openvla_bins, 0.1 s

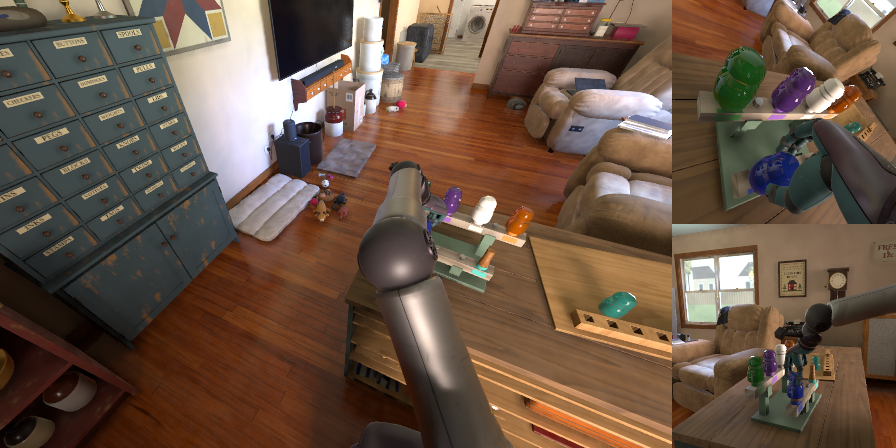R 277 -3 826, 1 72 69, 95 -22 22, 41, tips 16 18 124, 25 73 125, 6 75 125, -10 43 56, -22 42 51. Base. Camera 735, 0 -72 -69

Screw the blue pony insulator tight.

127 129 129 127 135 137 75 128 123 128 129 131 128 128 131 128 128 128 128 128 128 128 128 128 128
